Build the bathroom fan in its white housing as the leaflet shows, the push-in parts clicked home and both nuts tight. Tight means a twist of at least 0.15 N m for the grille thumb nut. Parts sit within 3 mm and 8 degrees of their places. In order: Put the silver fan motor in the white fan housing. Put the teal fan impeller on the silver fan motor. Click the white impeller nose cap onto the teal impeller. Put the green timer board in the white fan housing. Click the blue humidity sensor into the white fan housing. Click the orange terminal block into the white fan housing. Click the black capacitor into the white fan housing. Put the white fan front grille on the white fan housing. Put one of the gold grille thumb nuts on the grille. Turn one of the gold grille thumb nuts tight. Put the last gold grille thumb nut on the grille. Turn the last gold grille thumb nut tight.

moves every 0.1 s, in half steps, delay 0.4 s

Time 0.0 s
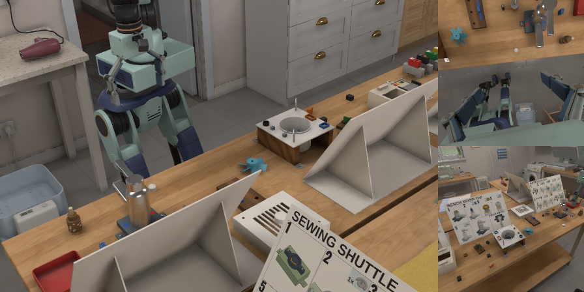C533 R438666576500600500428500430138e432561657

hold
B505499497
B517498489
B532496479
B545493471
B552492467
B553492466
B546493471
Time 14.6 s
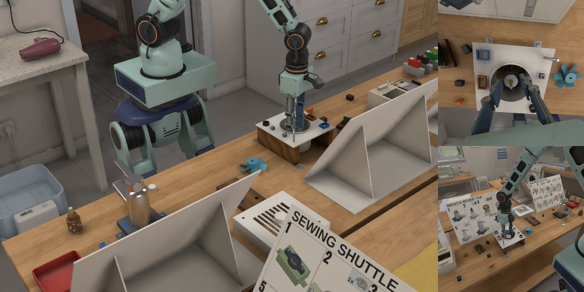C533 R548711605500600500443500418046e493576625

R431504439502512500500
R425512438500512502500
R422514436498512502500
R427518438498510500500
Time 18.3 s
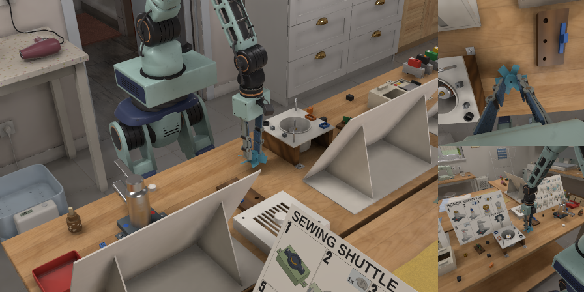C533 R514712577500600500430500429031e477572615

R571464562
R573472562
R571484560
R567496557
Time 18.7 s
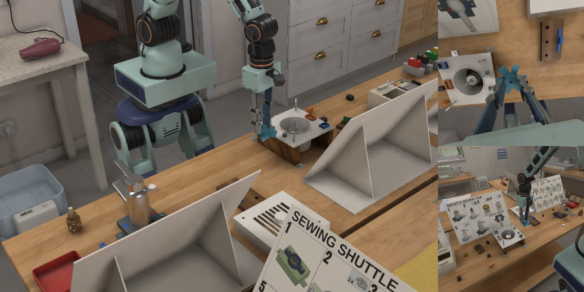C533 R523696585500600500430500429031e473566626

R551518545
R534536530
R520540516
R507534505
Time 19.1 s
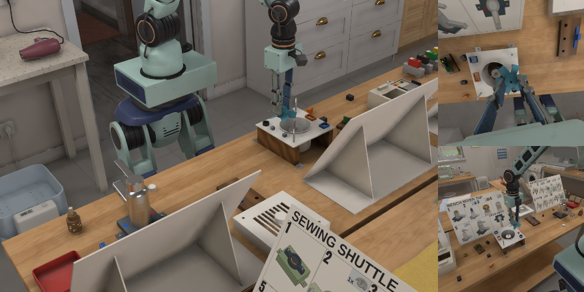C533 R537690596500600500430500429031e477566631

R500520500
hold
hold
hold
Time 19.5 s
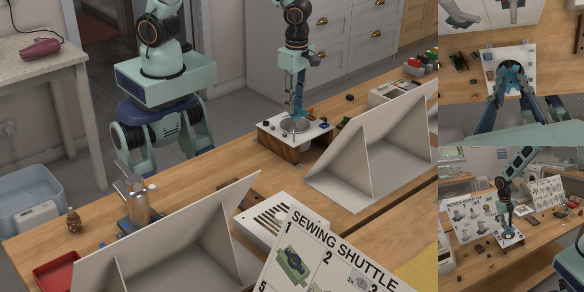C533 R547695605500600500430500429031e485569631

hold
R500500500
R502502500
R502506500
R502508498
R502510498
R500508500
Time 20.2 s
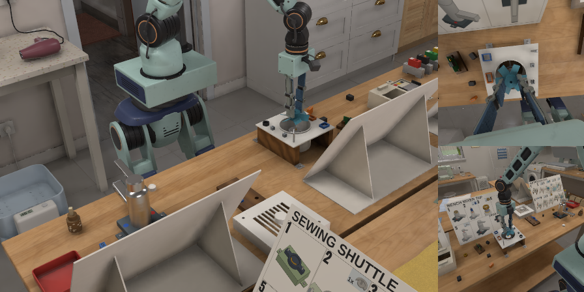C533 R547698605500600500430500429031e486570630

R500504500
hold
hold
R500514500
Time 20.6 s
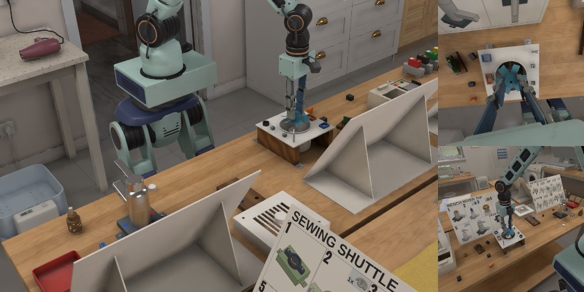C533 R548700605500600500430500429031e487571629

R500526500
R500532500
R500530500
R500530500
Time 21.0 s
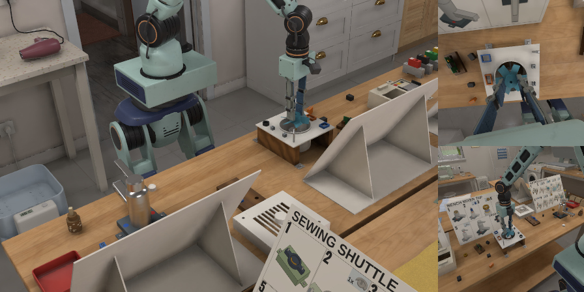C533 R548700605500600500430500429031e487571629

R500530500
R500528500
R500524500
R500512500
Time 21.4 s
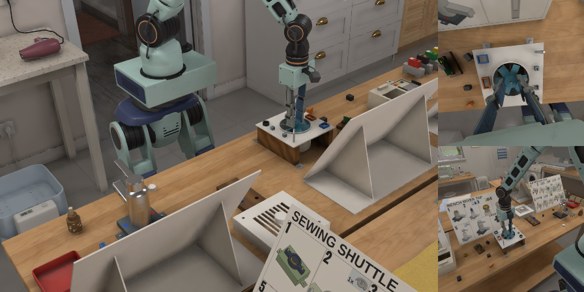C533 R548707605500600500430500429031e491574627

R500500500
R500498500
hold
hold
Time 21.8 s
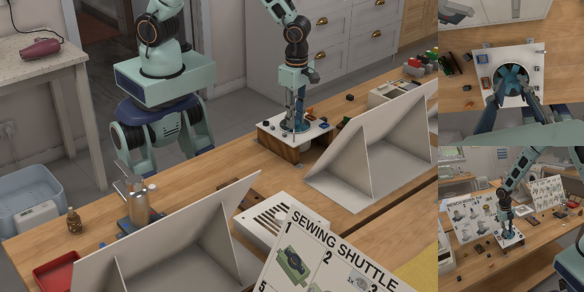C533 R548707605501600500430500429031e491574627

R500498500500500500511
hold
hold
hold
R498488498
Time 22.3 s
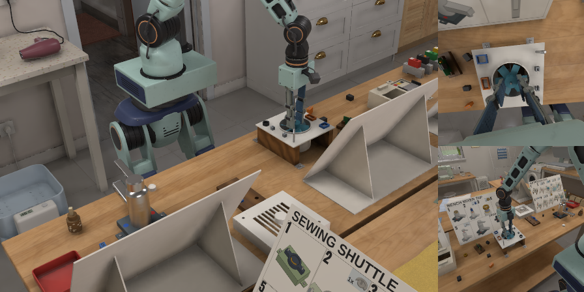C533 R548707605500600500430500429031e491574627

R494468497
R474456487500502500492
R445456474500504502500
R421470463500508502500
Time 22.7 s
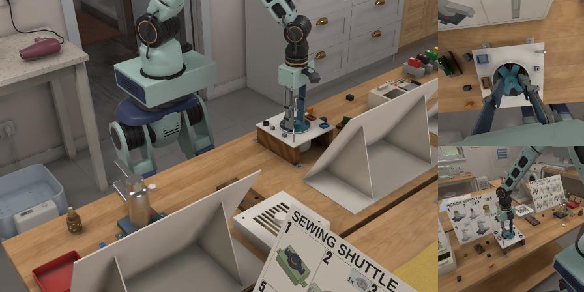C533 R548707605500600500430500429042e491574627

R411488458500510500500
R407500456500510500500
R406504454500508502500
R406506454500508502500
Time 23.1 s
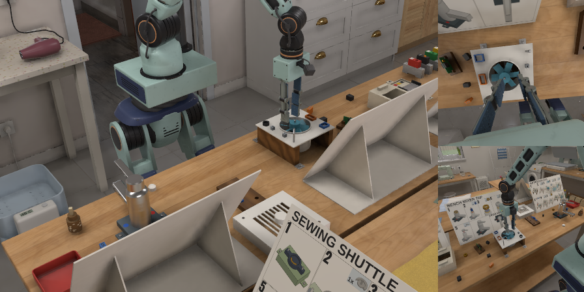C533 R541699602500600500429500430034e483569629

R404506454500510502500
R407504456500510502500
R406504454500508500500
R404506454500508500500
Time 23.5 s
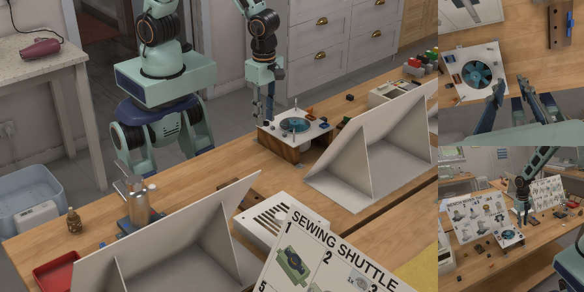C533 R521698593500600500424500435034e472565630

R404506454500510502500
R404506454498510502500
R406506454498508502500
R404504454500510502500
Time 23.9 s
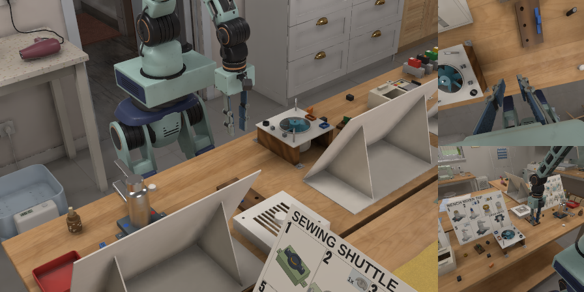C533 R500699583501600500420501440034e464563628

R406504454500510502500
R404506454498510502500
R408508456498508502500
R410514456500510502500
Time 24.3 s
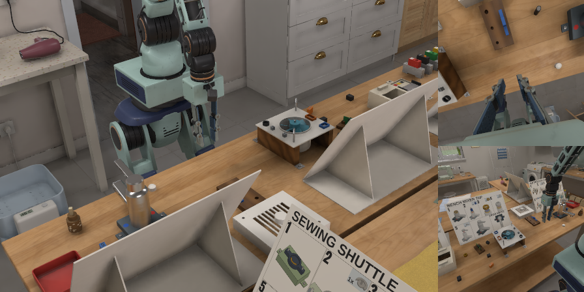C533 R479700573500600500416500446034e458563625

R417526459500510500500
R432540467498508500500
R453552479
R474556487
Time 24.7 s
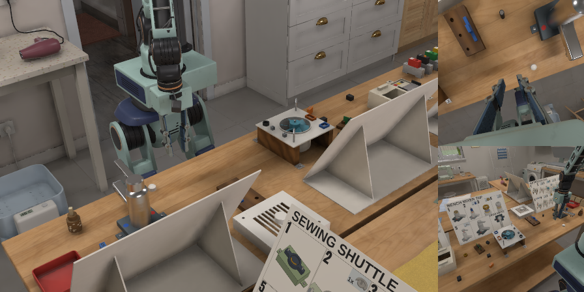C533 R458701563500600500412500452034e453564620

R489546495
R498530500
hold
hold
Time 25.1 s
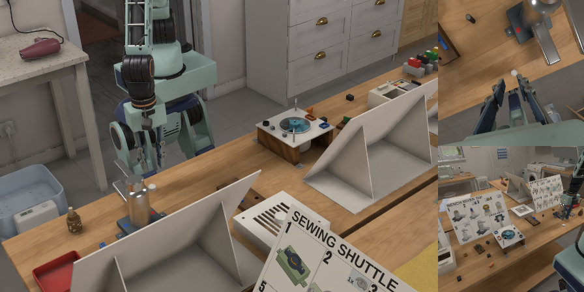C533 R443710556500600500410500457034e448570609

R500500500
hold
R500510500
R498526500
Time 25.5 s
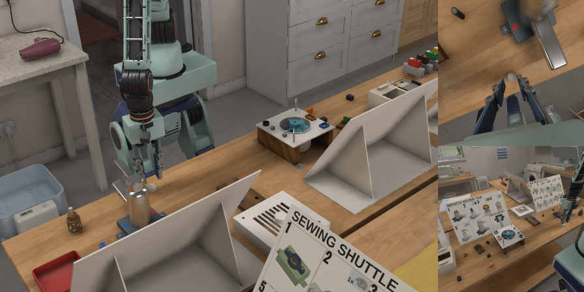C533 R442717556500600500410500457034e448573603

R498536498
R498534498
R500526500
hold
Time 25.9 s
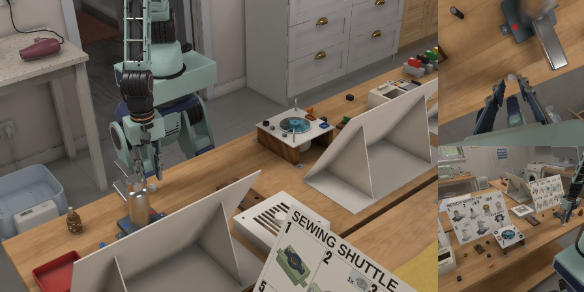C533 R442718556500600500410500457034e448573602

hold
hold
R500500500500500500466
hold
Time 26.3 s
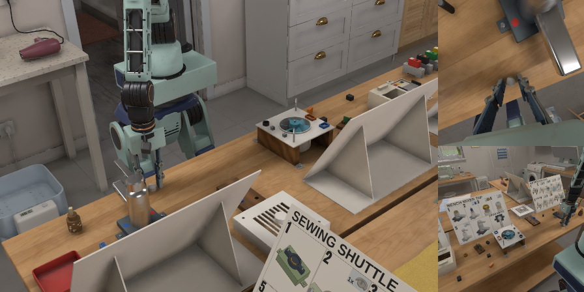C533 R441725556500600500410500457034e447577597

hold
hold
hold
hold
hold
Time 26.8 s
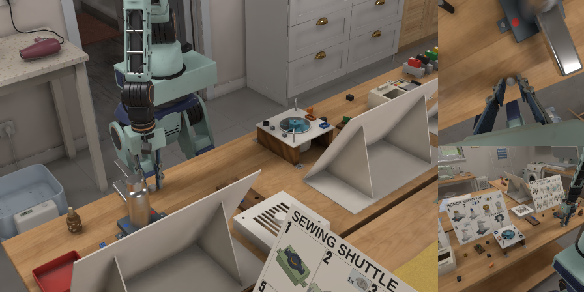C533 R441725556500600500410500457032e447578597

hold
R500476500
R502450502
R507424505
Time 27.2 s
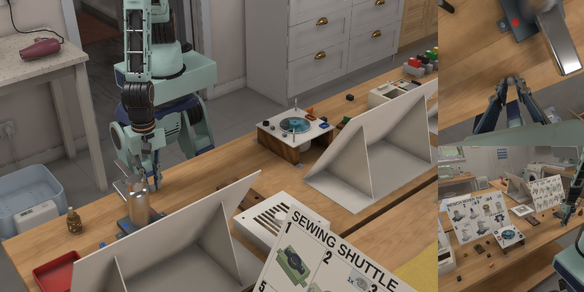C533 R441725556500600500410500457021e447578597

R515410508
R536414518
R560430529
R581456537
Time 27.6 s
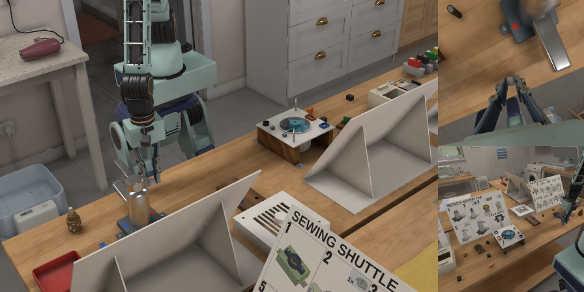C533 R442718556500600500410500457021e448574601

R592478544
R598494547
R596498548
R596500546
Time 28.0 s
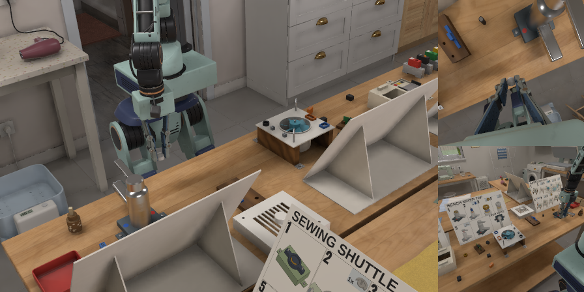C533 R452700560500600499410499457021e451565617

R596500546
R598500545
R596500546
R596500548
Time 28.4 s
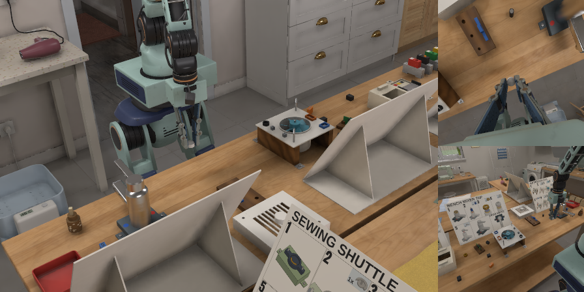C533 R473699570499600500410499457021e456562625

R598500547
R596498546
R596500546
R598500547
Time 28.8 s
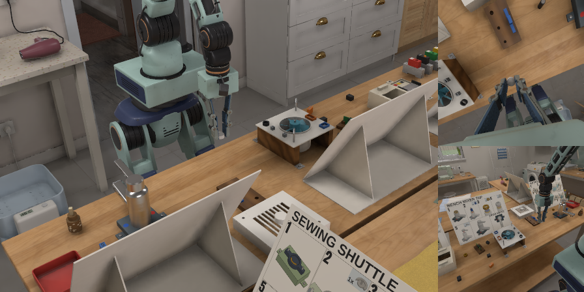C533 R494699580499600500410499457021e462562629

R598500547
R596500546
R596500546
R587504542
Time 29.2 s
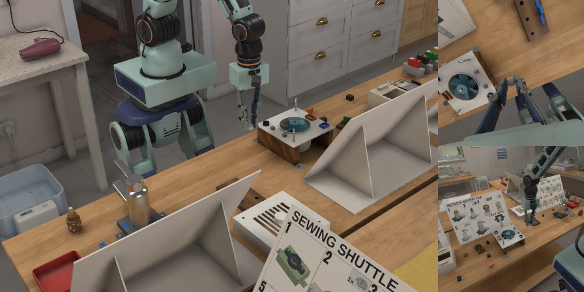C533 R516699590499600500410499457021e470564630

R574506536
R555512526
R534516516
R517510508
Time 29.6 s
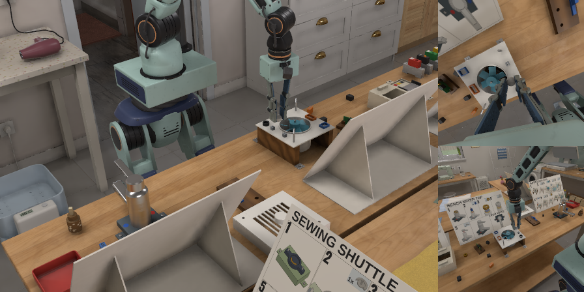C533 R537699600499600500410499457021e480567631

hold
R500500500
hold
hold
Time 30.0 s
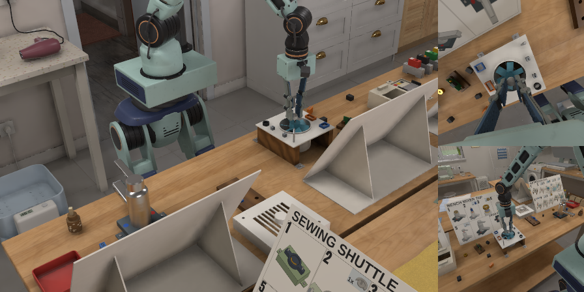C533 R547701605499600500410499457021e488571631

hold
R500502498
R500506496
R502508496
R502508498
R500508500
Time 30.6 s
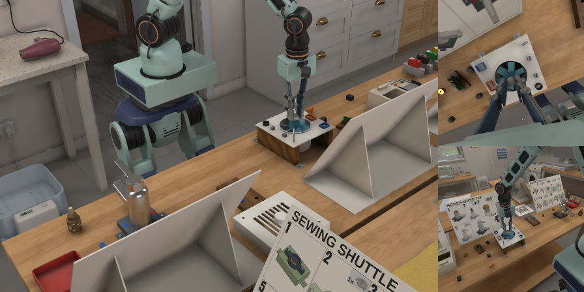C533 R548701605500600500410500457021e489571631

hold
hold
R500500500
hold
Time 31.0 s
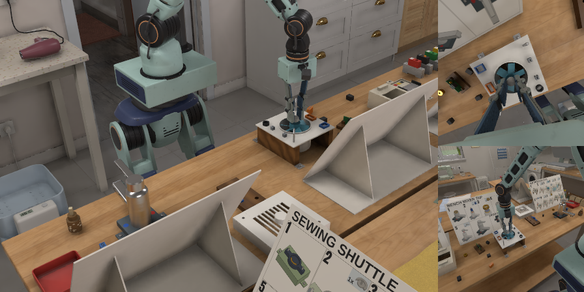C533 R548703605500600500410500457021e490572630

R500502500
R500512500
R500522500
R500520500
R500516500
R500508500
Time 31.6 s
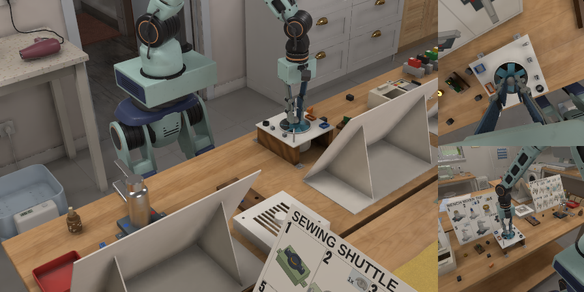C533 R548704605500600500410500457021e490572630

R500500500
R500498500
hold
hold
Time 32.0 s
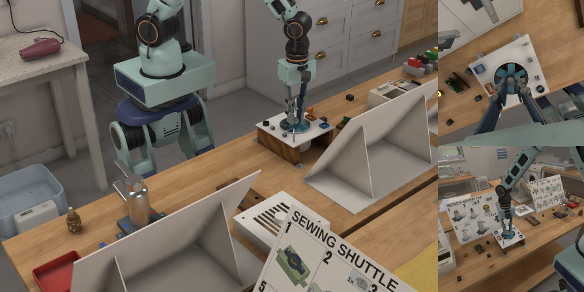C533 R548704605500600500410500457021e491573630

R500496500500500500511
hold
hold
R500502500
R502492500
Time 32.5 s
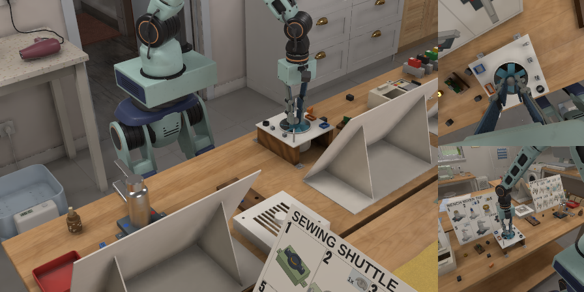C533 R548704605500600500410500457021e490573630

R504472502
R515460506500498500493
R530464515500496500500
R551476520500490500500
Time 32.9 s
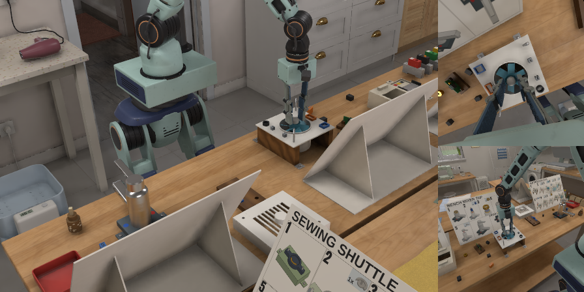C533 R548704605500600500410500457032e490572630

R565490527500482502500
R578502531500478502500
R582514535500478500500
R587518537500478498500
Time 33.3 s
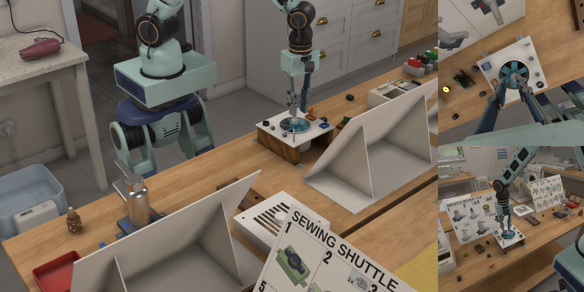C533 R551697606500600500410500456025e488571632

R587520539502478498500
R585522537502478498500
R582526535500476498500
R574532530500480498500
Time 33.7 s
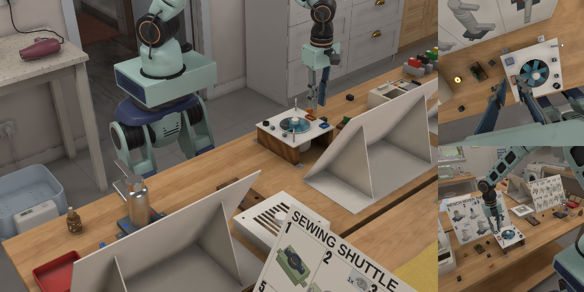C533 R567697613499600500418499443025e498577632

R557536526500488498500
R538538516500494498500
R519536508
R506526501
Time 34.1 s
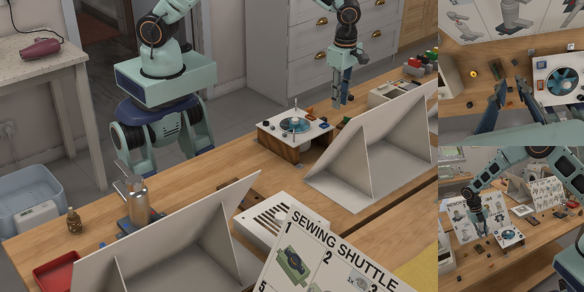C533 R584701620499600500427500431025e511589632

R502510500
hold
R500500500
hold
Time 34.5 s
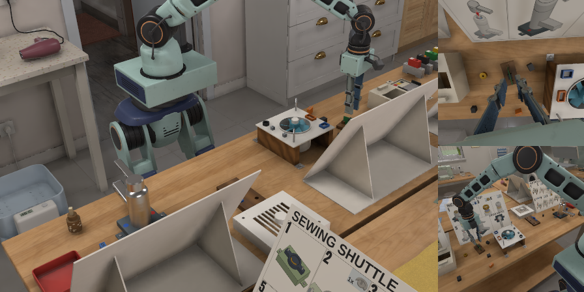C533 R595710625499600500434499425025e519598633

hold
hold
hold
R498500502
hold
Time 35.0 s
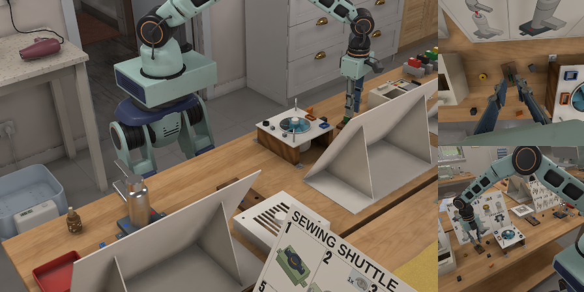C533 R595711625500600500433500425025e519599633

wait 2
R500520500
R502538500500498500500e511520491
R502542500e511522491
R500532498
